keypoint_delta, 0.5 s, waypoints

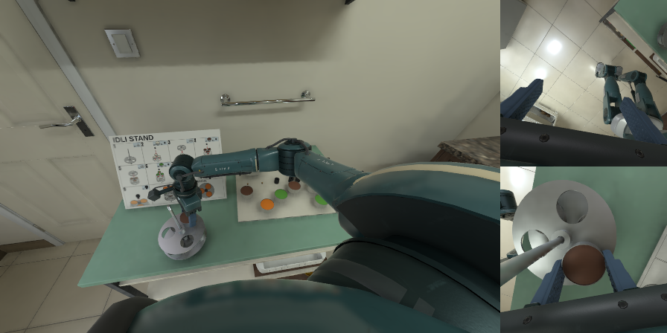R -212 511 317, -14 98 -11, -63 0 78, 54. L -471 96 -106, 0 100 0, 83 0 56, 110. Base. Head -34 41. Camera 598, 0 66 75, 100 0 0

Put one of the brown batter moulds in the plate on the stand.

R499500500510500491496501508 L500500500 E500500
